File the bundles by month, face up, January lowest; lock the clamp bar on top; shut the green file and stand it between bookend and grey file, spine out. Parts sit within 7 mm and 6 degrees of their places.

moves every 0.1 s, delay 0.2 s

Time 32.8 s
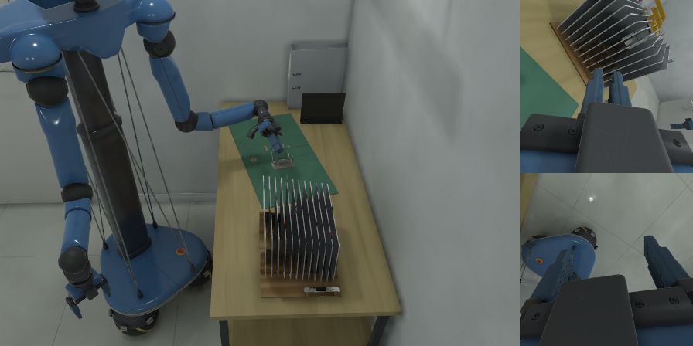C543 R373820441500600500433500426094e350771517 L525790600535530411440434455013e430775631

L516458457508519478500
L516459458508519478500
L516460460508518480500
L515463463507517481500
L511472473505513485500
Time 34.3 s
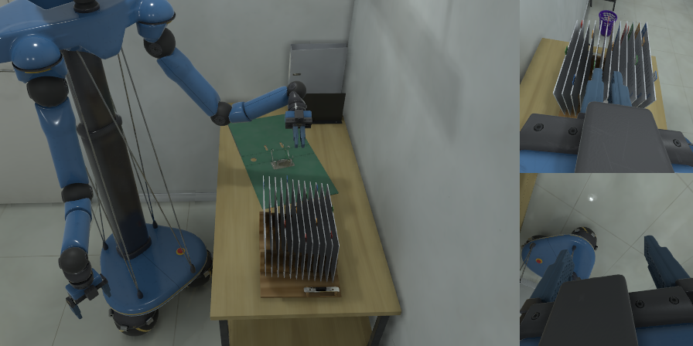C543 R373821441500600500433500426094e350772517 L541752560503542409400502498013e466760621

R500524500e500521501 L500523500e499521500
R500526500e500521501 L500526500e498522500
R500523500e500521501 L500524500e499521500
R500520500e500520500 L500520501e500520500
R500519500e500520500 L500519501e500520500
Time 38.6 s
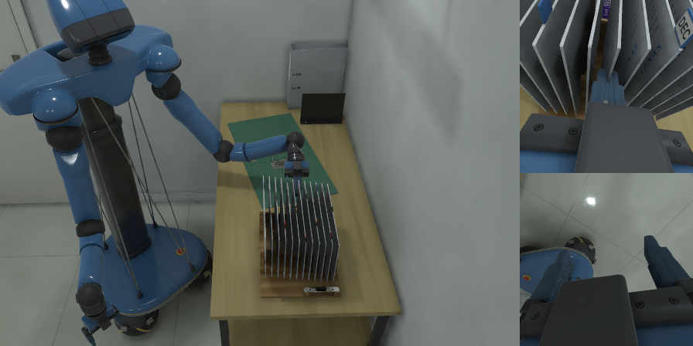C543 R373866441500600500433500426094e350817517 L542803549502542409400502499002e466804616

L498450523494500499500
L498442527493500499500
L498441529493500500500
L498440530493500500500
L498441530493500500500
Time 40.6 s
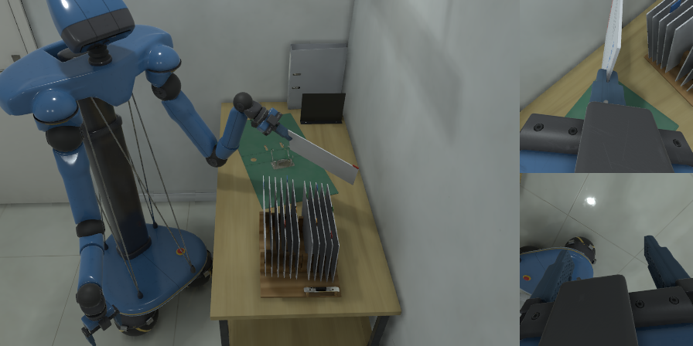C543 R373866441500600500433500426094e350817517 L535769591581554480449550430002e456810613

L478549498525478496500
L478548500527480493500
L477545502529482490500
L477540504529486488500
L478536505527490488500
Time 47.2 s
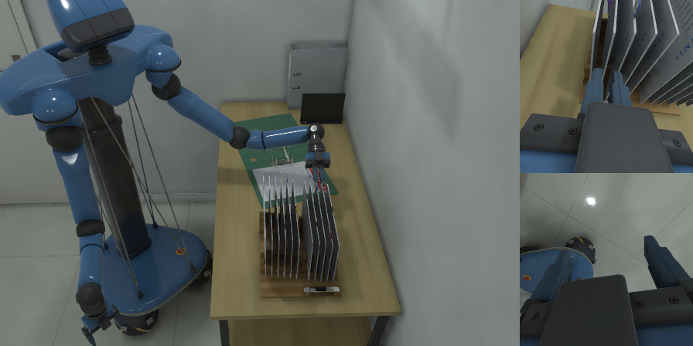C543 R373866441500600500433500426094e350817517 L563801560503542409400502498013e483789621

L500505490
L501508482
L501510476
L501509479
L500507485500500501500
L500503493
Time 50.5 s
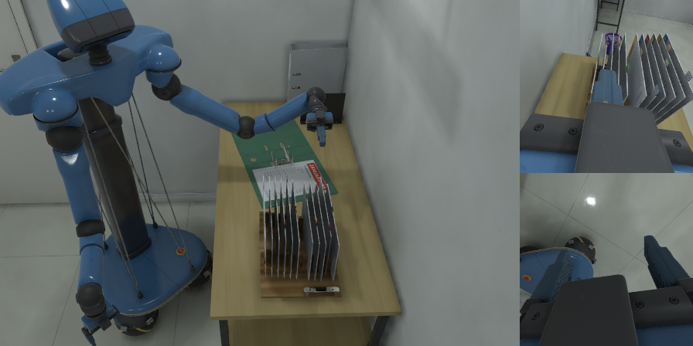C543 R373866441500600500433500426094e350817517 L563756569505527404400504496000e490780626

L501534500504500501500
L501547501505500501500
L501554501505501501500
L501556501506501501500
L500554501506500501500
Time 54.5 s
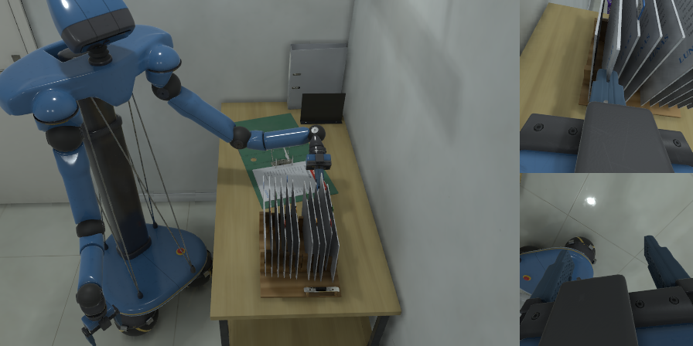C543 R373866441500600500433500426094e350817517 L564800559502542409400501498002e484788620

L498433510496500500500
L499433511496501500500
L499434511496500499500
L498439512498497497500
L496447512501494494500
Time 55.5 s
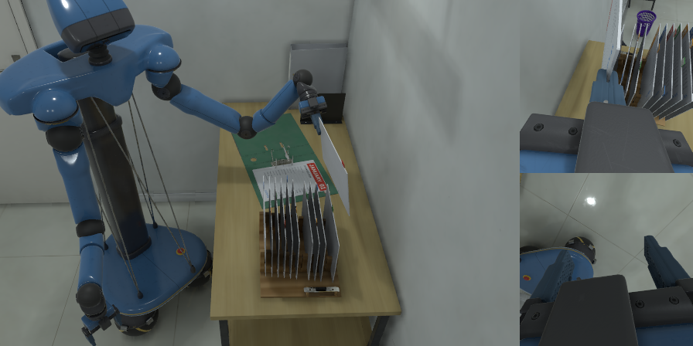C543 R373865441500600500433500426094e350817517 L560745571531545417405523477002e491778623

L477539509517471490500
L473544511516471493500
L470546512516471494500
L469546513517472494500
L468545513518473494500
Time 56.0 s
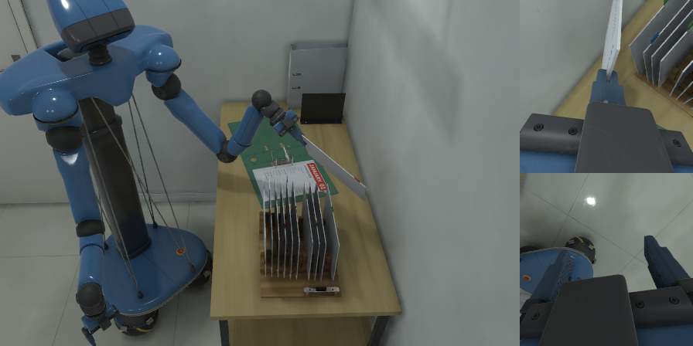C543 R373866441500600500433500426094e350817517 L547764577575555465436552444002e471800611

L467545513519473494500
L467547513522474493500
L466549514524476491500
L465549514526478489500
L465547514526481488500
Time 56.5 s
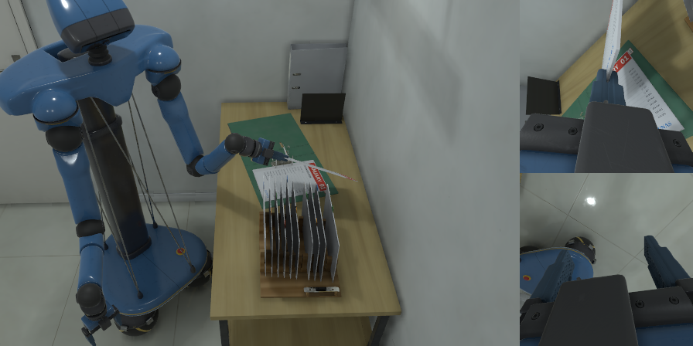C543 R373866441500600500433500426094e350817517 L529789585584546528475579445002e439816606

L467544515524485488500
L474539516520490492500
L483535515516494496500
L490531514513498499500
L494528513510500501500
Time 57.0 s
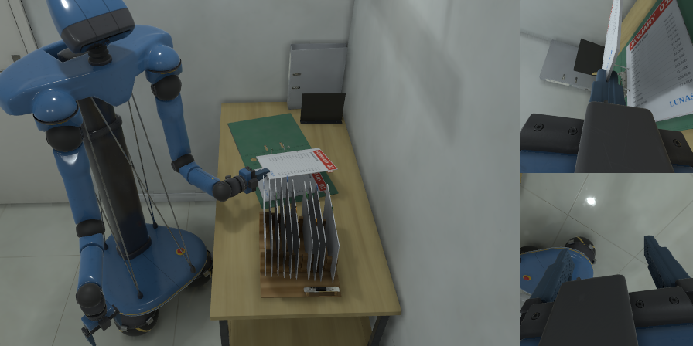C543 R373866441500600500433500426094e350817517 L513813593576509564504598481002e421821617

L497521510507500502500
L498512506504500501500
L499505503502500500500
hold
hold
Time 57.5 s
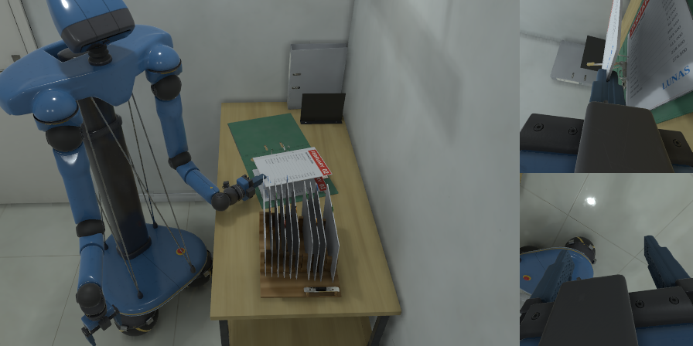C543 R373866441500600500433500426094e350817517 L510825598575502566502600495002e417822622

L500502499501499499500
L500506499
L500510498500500499500
L500513499497500499500
L500513500492500497500
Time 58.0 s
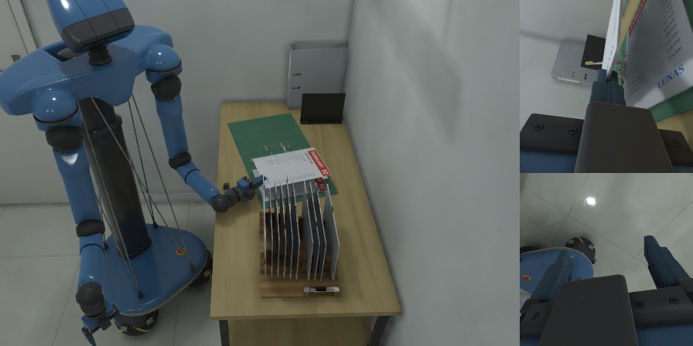C543 R373866441500600500433500426094e350817517 L510827598575501566503600496002e417822622

L500511501488500496500
L499508502488500496500
L499505502491500497500
L499502501496500498500
hold
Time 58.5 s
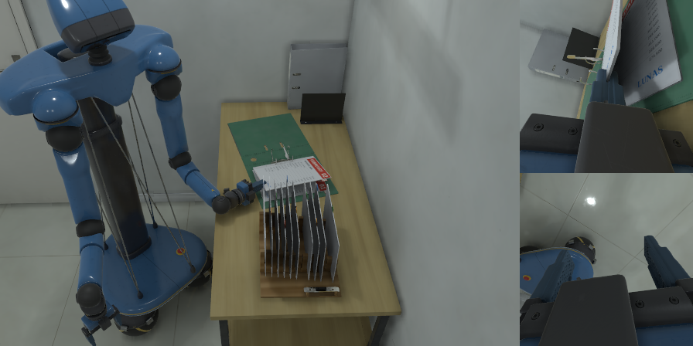C543 R373866441500600500433500426094e350817517 L510833598575509566508597478002e417822622

hold
L500499500500500500511
hold
hold
hold
hold
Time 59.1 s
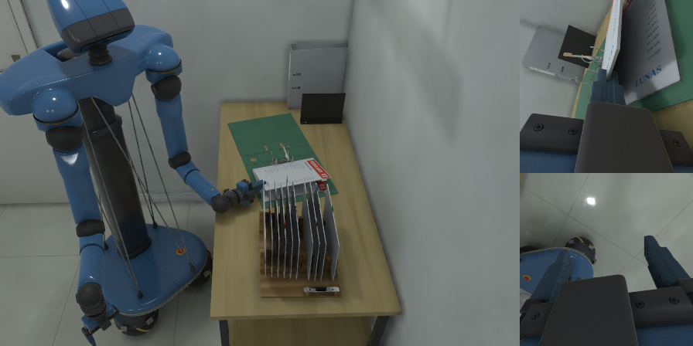C543 R373866441500600500433500426094e350817517 L510833598575510565508597476002e417822623

hold
L500500500
hold
hold
L495502499498500503500
L489506497495500506500
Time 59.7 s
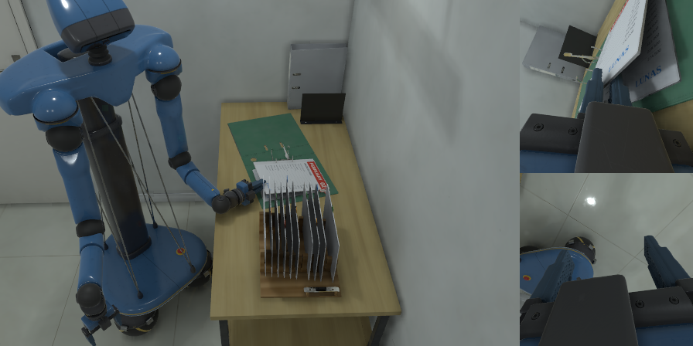C543 R373866441500600500433500426094e350817517 L510833598575510565508597476013e417822622

L482507495491500509500
L477506493489500512500
L479497493491501511500
L485486493493502508500
L495478491491507506500
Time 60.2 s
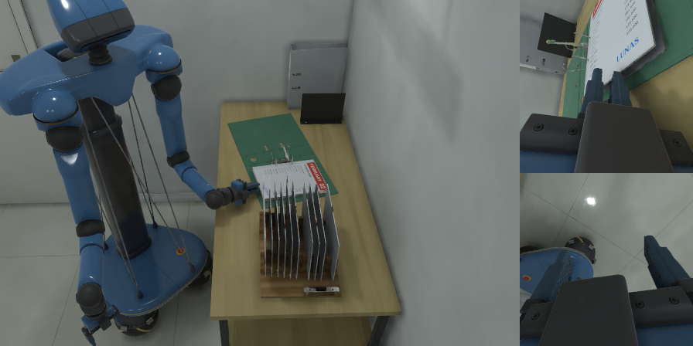C543 R373866441500600500433500426094e350817517 L502836596572530562493593463013e415822625

L506476487488513507500
L515478483483520509500
L520479478479525510500
L521479476478527511500
L521479475478528511500
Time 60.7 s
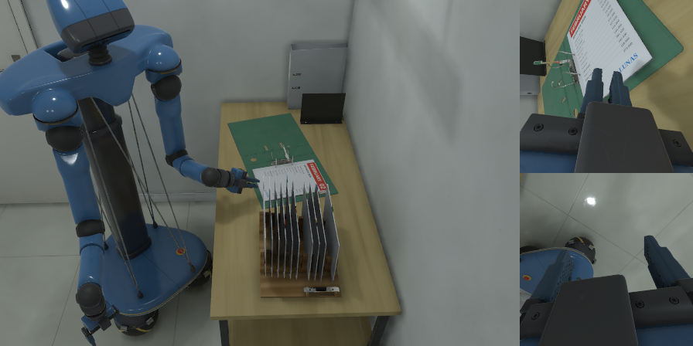C543 R373866441500600500433500426094e350817517 L504825588577554533468579447013e413822627

L519478476478527510500
L517479477478526510500
L516479476478526511500
L515477476478526511500
L514476477478527511500
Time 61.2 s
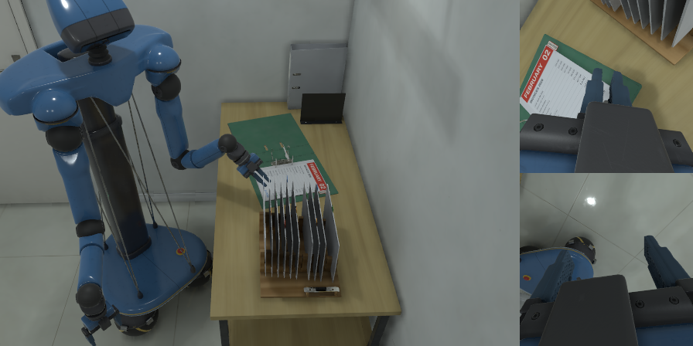C543 R373866441500600500433500426094e350817517 L514813575565569469428545448013e419822624

L514474477477528511500
L513473478477528511500
L512473480479527511500
L509478486483521509500
L506485491488514506500
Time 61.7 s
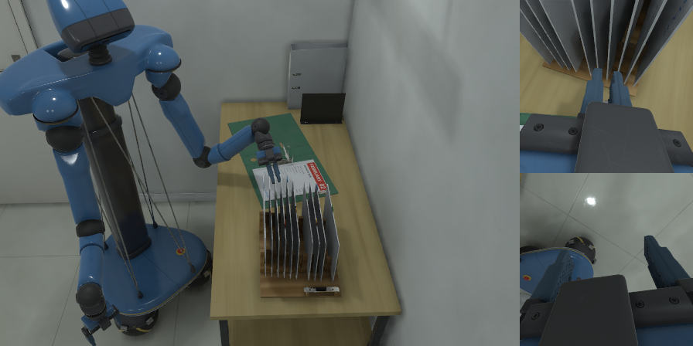C543 R373866441500600500433500426094e350817517 L522801564527557423404514476013e444817621

L502492495493507503500
L500496498
hold
hold
hold
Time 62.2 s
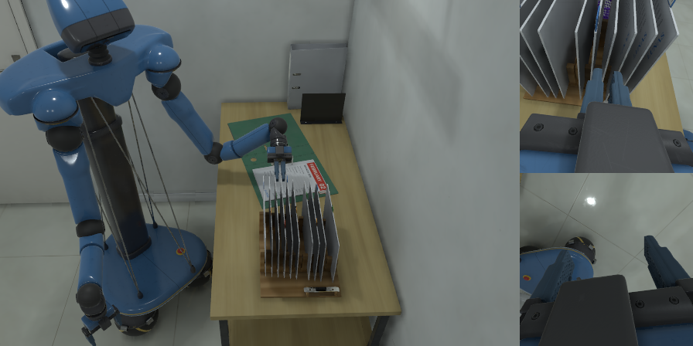C543 R373866441500600500433500426094e350817517 L525794560503542409400502498013e456811622

hold
hold
L499501499
hold
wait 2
L501502495
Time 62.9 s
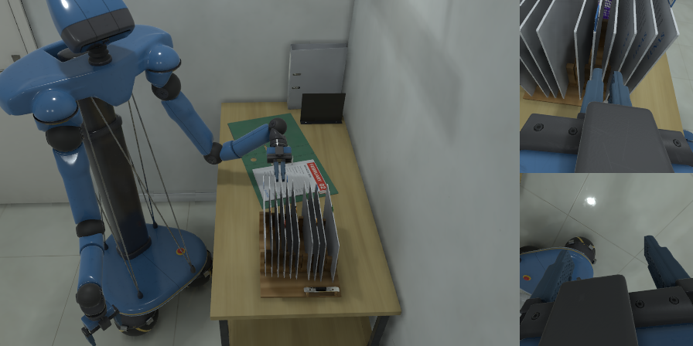C543 R373866441500600500433500426094e350817517 L525794560503542409400502498013e456812621

L501506488500501500500
L501509481
L501511477501500500500
L500509480
L500506487
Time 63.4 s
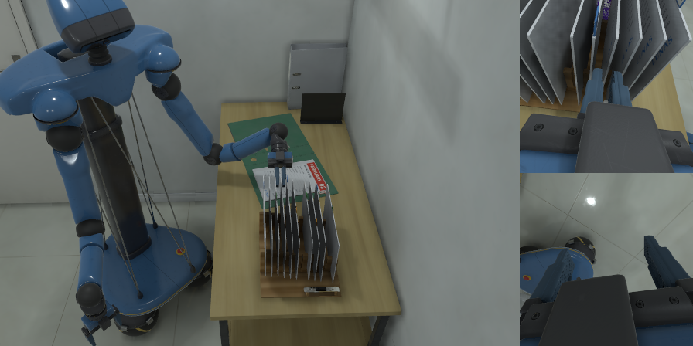C543 R373865441500600500433500426094e350817517 L525797554502542409400502499013e456811620

L500503494
hold
hold
L500500501500500501487
hold
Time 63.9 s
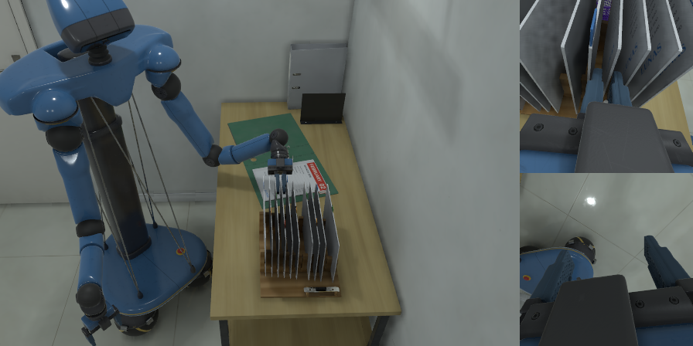C543 R373865441500600500433500426094e350817517 L525799548502543410400502498013e455811617

L500499500
hold
hold
hold
hold
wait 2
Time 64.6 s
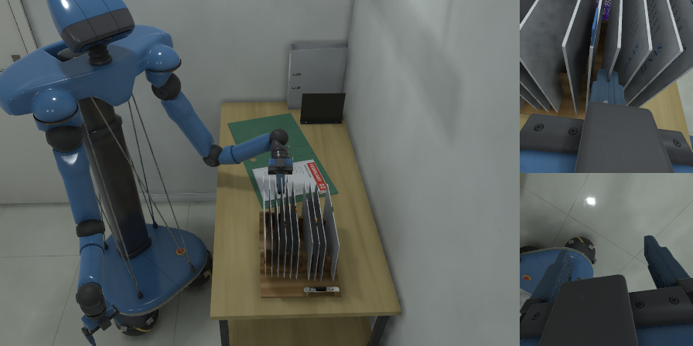C543 R373866441500600500433500426094e350817517 L525799549502543410400501498002e455811617

hold
L499489505498500499500
L499477511496500499500
L499462518494501500500
L499450524492501500500
L499442528490500500500
L499439529489500500500
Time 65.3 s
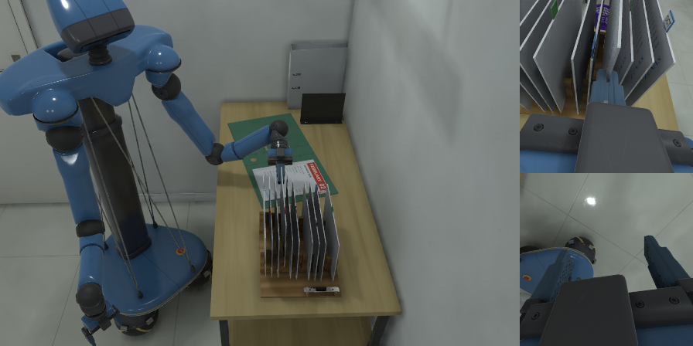C543 R373866441500600500433500426094e350817517 L525787554502538407400502499002e458810619

L498438530489500500500
L498439531489500500500
L500444530490498498500
L503450529492495496500
L509464526498489491500
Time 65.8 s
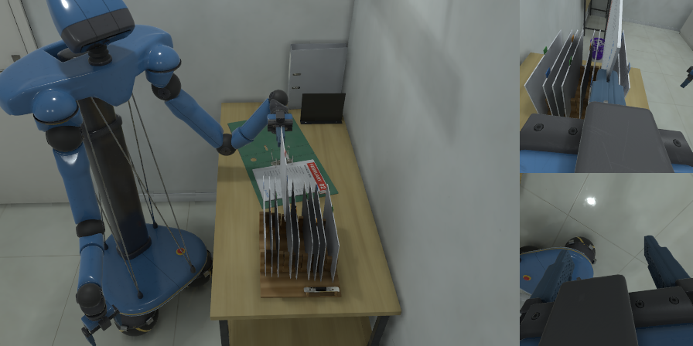C543 R373866441500600500433500426094e350817517 L524758569502521402400501498002e469803627

L514479523504482487500
L518495519509476485500
L520508515514472486500
L519519509517471489500
L515527505518471492500
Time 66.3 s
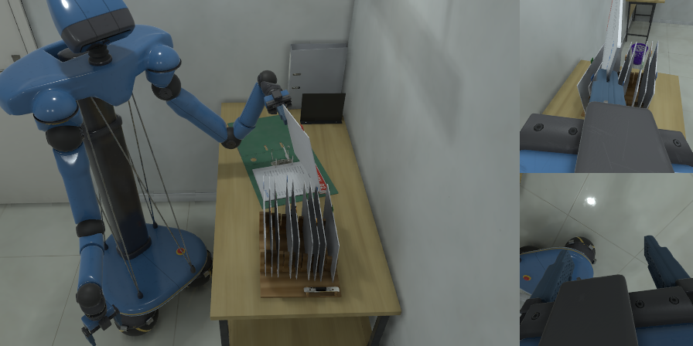C543 R373865441500600500433500426094e350817517 L532742584537522410408524468002e473799633

L509535502518472496500
L503539500517472500500
L497542499516473502500
L491543499516474502500
L486543500517475501500
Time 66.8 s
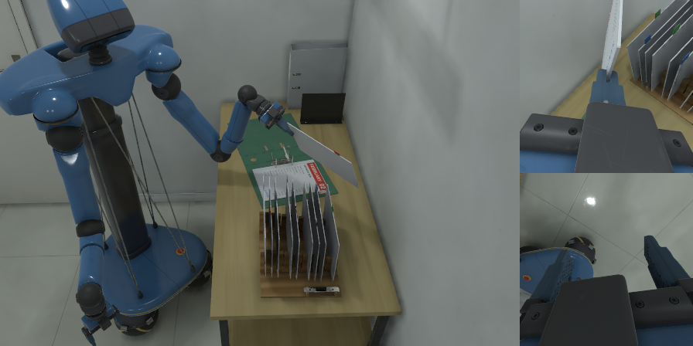C543 R373866441500600500433500426094e350817517 L537760586579543455439548437002e463807620

L482543501518475500500
L480544503521476498500
L479546504524476496500
L477548505526477494500
L474548506528479493500
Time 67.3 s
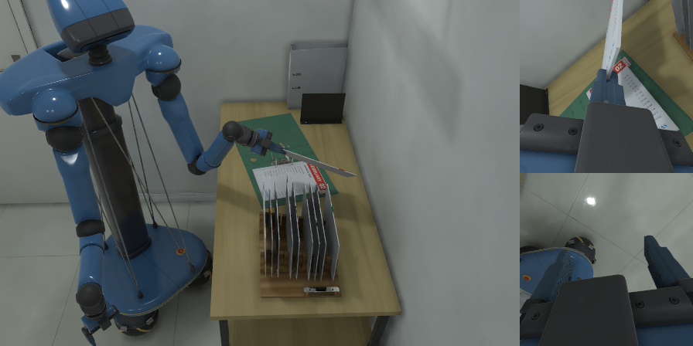C543 R373866441500600500433500426094e350817517 L529783588587548515471572436002e440816609

L472547507527481491500
L473544509526484490500
L478540512522489492500
L484535513517494496500
L490531513513498500500
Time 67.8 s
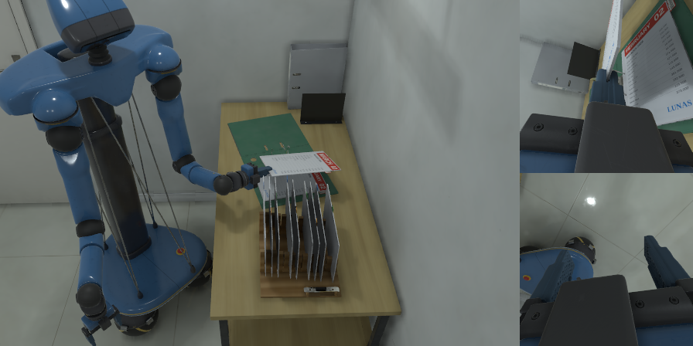C543 R373866441500600500433500426094e350817517 L515809592577514562503597475002e423821615

L494527512509499502500
L497520510506500502500
L498512506505500501500
L499506503
hold
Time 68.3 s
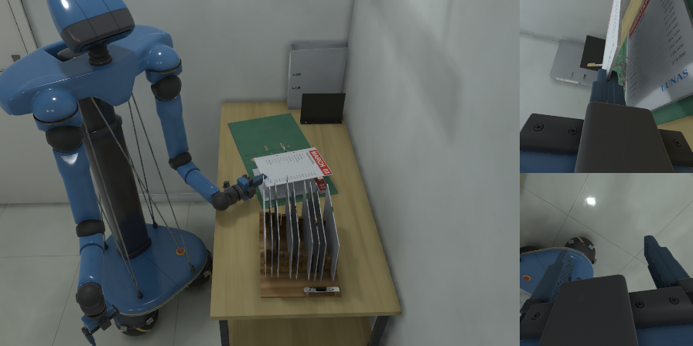C543 R373865441500600500433500426094e350817517 L511824598575502566502600494002e417822622

L500499500500500499500
hold
hold
L499502500501500499500
L499505501
L499509501500500499500
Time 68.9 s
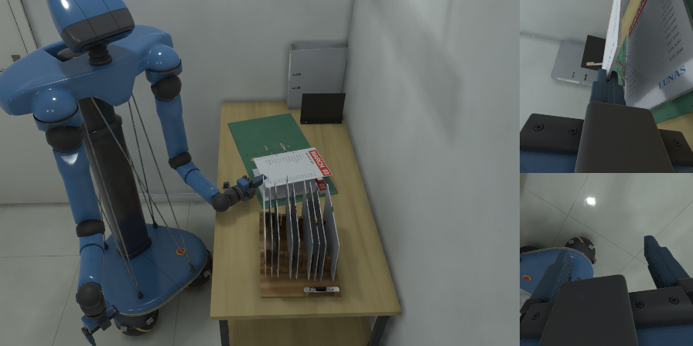C543 R373866441500600500433500426094e350817517 L511825598575501566502600495002e417822622

L499512500498500498500
L499513500493500497500
L499511500488500496500
L499508501489500496500
L500505502492500497500
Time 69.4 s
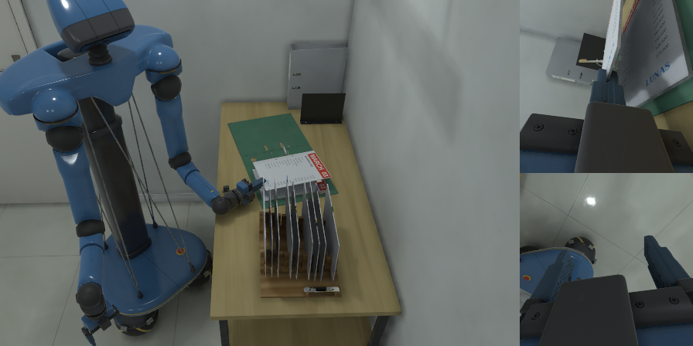C543 R373866441500600500433500426094e350817517 L510830598575503566505599491002e417822622

L500502501496500498500
hold
hold
L500499500500500500511
hold
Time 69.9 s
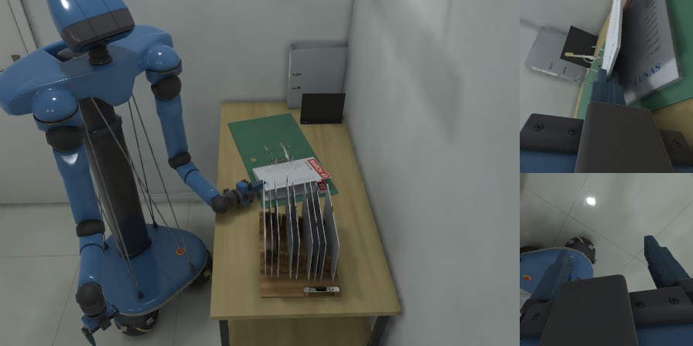C543 R373865441500600500433500426094e350817517 L510833599575508566508597478002e416822623

hold
hold
hold
hold
L495502499498500503500
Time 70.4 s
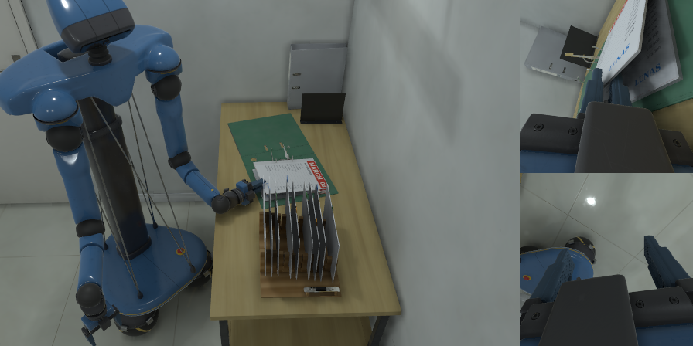C543 R373866441500600500433500426094e350817517 L510833599575509566508597478013e416822623

L489505497495500506500
L482508495491500509500
L477507493489500512500
L479497493491501511500
L486486493493502508500
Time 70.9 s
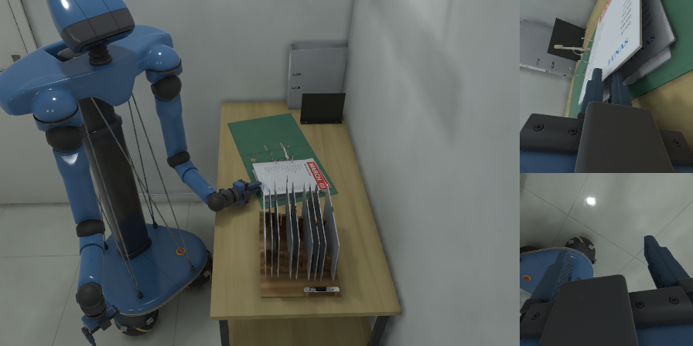C543 R373866441500600500433500426094e350817517 L504836597573523564498595468013e415822624

L501480491491507507500
L516478487488514507500
L529479483483520509500
L537482479479525511500
L538483477478527511500
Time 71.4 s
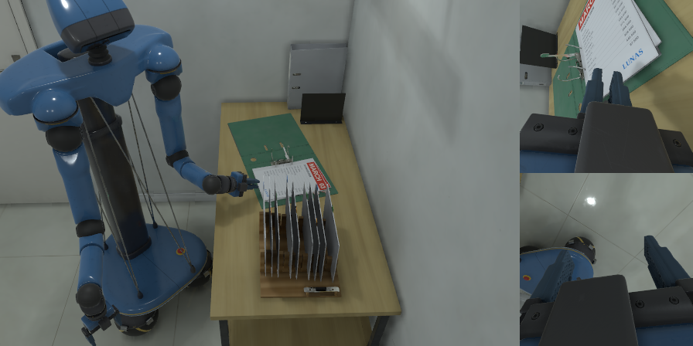C543 R373866441500600500433500426094e350817517 L504827591576546545476585453013e414822626

L537483476478526510500
L536482476478526510500
L534482477479526510500
L533481478479526511500
L533480478478526511500
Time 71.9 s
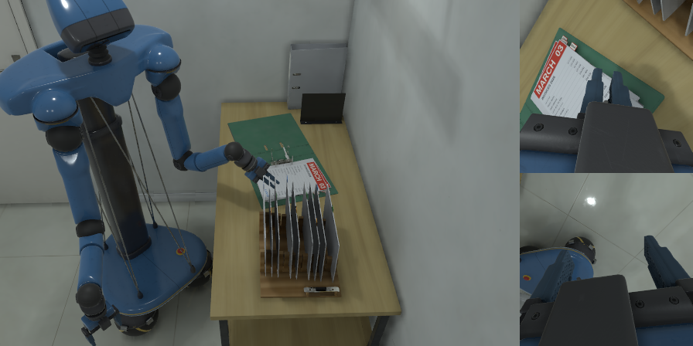C543 R373866441500600500433500426094e350817517 L524818578571568483435554446013e422822622

L534479478477527512500
L535478478477528512500
L533477480478527512500
L529478482479525511500
L523481486483520509500
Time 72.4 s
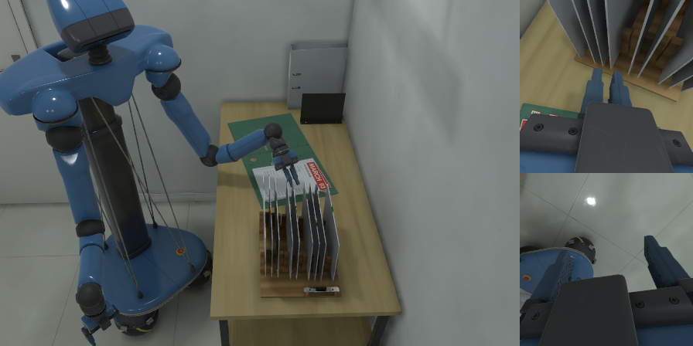C543 R373866441500600500433500426094e350817517 L541808567538562432408522468013e452813620

L516486491488514507500
L509492495492509505500
L504497497
hold
hold
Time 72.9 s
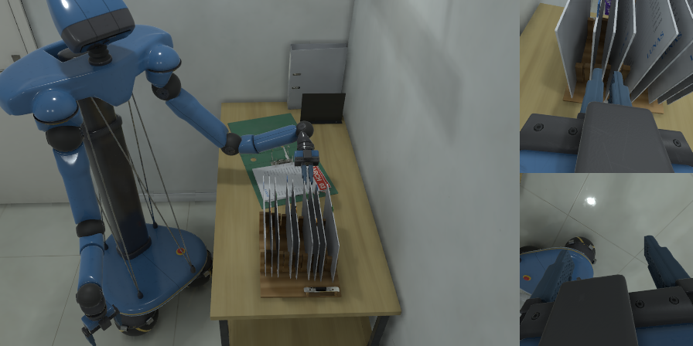C543 R373866441500600500433500426094e350817517 L552799561502542409400502498013e474798621

hold
hold
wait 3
L500503495
L500506488
L501509480
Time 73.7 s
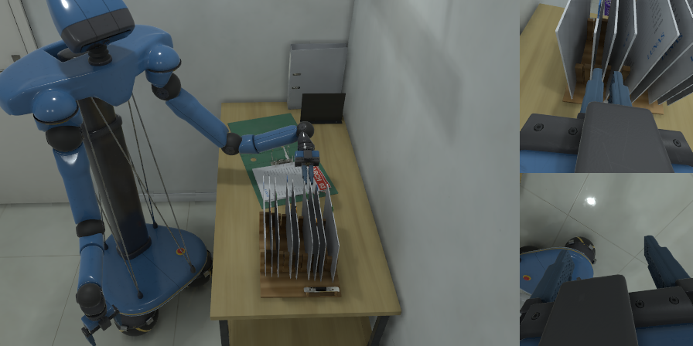C543 R373866441500600500433500426094e350817517 L552799560503542409400502498013e475798621

L501511477
L500509480
L500506487
L500503494
hold
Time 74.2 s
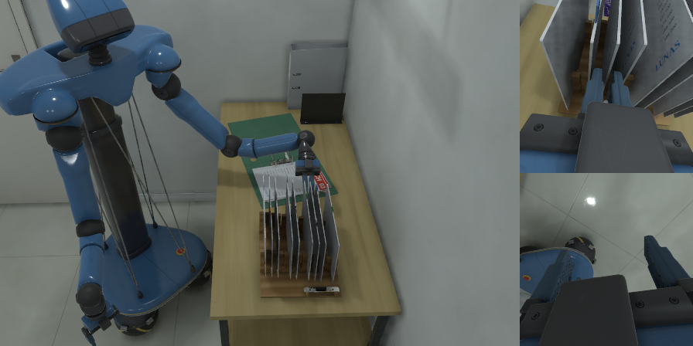C543 R373866441500600500433500426094e350817517 L553804551502542409400502498013e475798617

hold
L500499500500500500487
hold
hold
hold
hold
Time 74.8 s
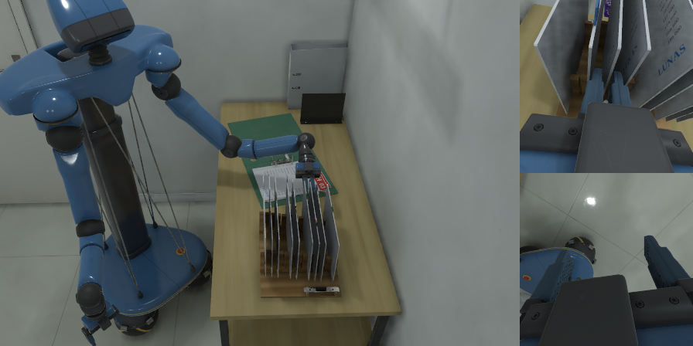C543 R373866441500600500433500426094e350817517 L553804549502542409400502498009e475797616

hold
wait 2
L500491504499500500500
L499479509498500500500
L499461515496500499500
L498448520494500499500
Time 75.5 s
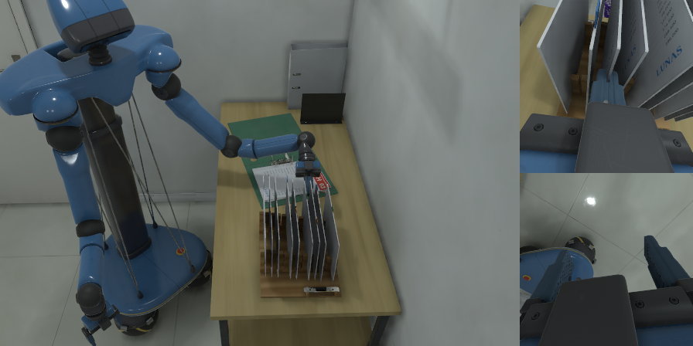C543 R373866441500600500433500426094e350817517 L553802550502542409400502498002e475797616

L498441524493501500500
L498439525493501500500
L498438526493500500500
L498439527493500500500
L498441527493499499500
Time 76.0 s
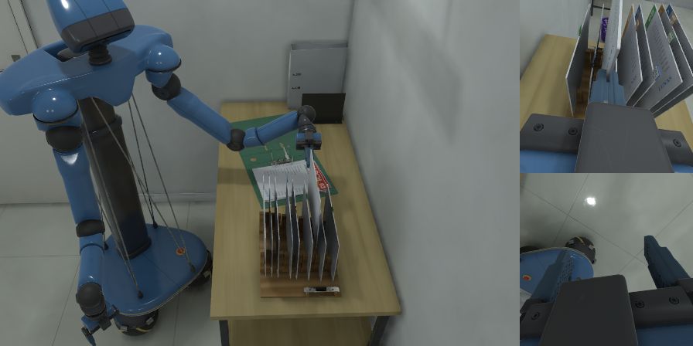C543 R373866441500600500433500426094e350817517 L552773562502533406400502498002e480793622

L498445527494498497500
L499458524498493493500
L500473521504486488500
L499490516509480484500
L497505511512475482500
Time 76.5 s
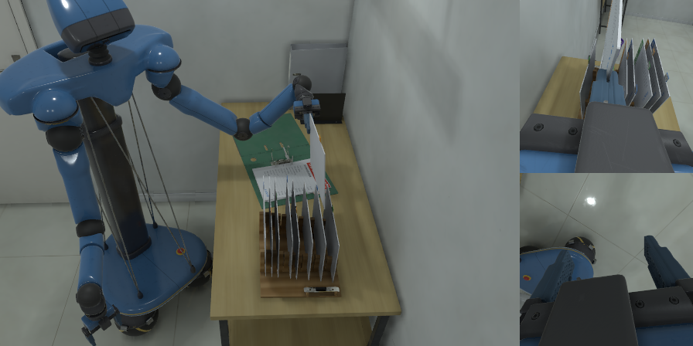C543 R373865441500600500433500426094e350817517 L551745576512527404401510490002e487785630

L494518506515473484500
L490526504515472488500
L485533503515471491500
L481538503515471494500
L478540505514472497500
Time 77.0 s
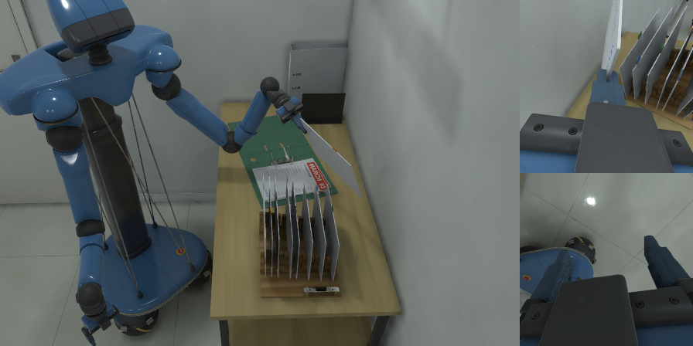C543 R373865441500600500433500426094e350817517 L548753581564540434424543452002e475798624

L476541506514473498500
L475542507515473498500
L475541508517474498500
L474542508520475497500
L474544507522476497500
